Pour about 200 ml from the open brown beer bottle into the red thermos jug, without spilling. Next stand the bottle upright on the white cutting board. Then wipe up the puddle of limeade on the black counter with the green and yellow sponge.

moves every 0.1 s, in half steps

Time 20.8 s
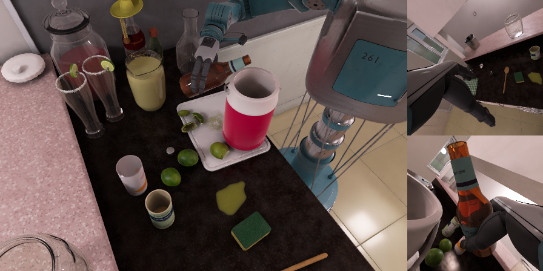C554 R502639391481581445473442423047t516508625i521567625m504573625e541641498 L603554346500600500540500592096t515512623i521394624m504394625e674545360

R500496500498500520500
R499494502496500526500
R499494502498500527500
R500494500498500527500
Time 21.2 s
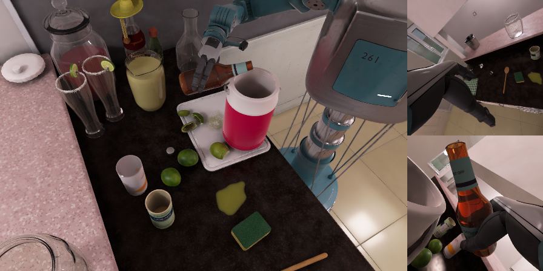C554 R501638391467575443484436424047t515508625i521567625m505573625e544643499 L603554346500600500540500592096t515512623i521394624m504394625e674545360

R500492500498500522500
R500490500499500516500
R498488499498498514500
R498490499498498512500
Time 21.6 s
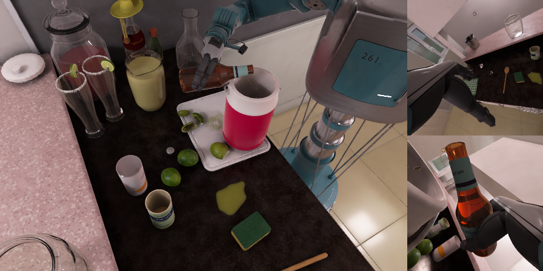C554 R500636391458570442493433426047t515508625i521567625m505573625e545644499 L603554346500600500540500592096t515512623i521394624m504394625e674545360

R498490501499500510500
R499490502499500510500
R500490500499500510500
R500494500500500506500
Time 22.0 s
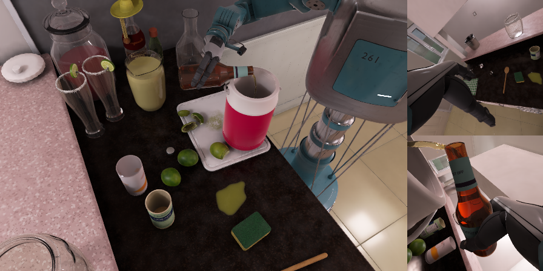C554 R500634390453566441498433426047t515508625i521567625m505573625e546644499 L603554346500600500540500592096t515512623i521394624m504394625e674545360

R500496500501500504500
R499496502501500504500
R502496501
R502494501499500502500
